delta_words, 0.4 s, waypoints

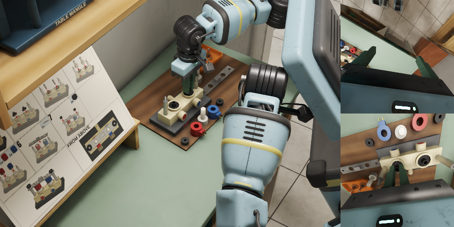R 49 1020 1121, 0 100 0, -62 0 -78, 12. L 169 809 670, 0 100 0, -26 0 -97, 110. Base. Camera 1110, 0 71 70, 100 1 0

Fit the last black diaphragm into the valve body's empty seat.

R down 8 tipaway 0 close 2 L right 0 B500500501
